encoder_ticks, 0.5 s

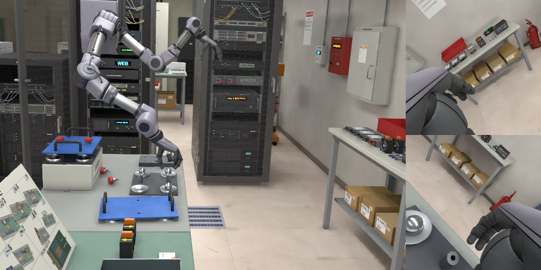R joints -24 49 84 71 -27 -29, 322 -554 89, 0 0 -100, 99 17 0, 40, tips 15 19 124, 23 74 126, 5 74 126, -11 40 63, -27 39 56. L joints 45 -18 98 -19 -106 -3, 604 169 506, 0 0 -100, -100 0 0, 96, tips 15 12 123, 26 -105 124, 5 -106 125, -16 -106 122, -40 -102 103. Torso joints 739. Base. Camera 184 -2383 668, 15 96 -23, 99 -14 4
1771,2608,3008,2851,1736,1718,40,15,19,124,23,74,126,5,74,126,-11,40,63,-27,39,56,2564,1842,3168,1836,838,2017,96,15,12,123,26,-105,124,5,-106,125,-16,-106,122,-40,-102,103,739,0,0,2048

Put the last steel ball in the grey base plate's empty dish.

1765,2484,3168,2656,1622,1738,39,15,20,124,23,75,126,5,74,125,-11,41,65,-27,38,59,2563,1842,3168,1836,838,2017,96,15,12,123,26,-105,124,5,-106,125,-16,-106,122,-40,-102,103,739,0,0,2048
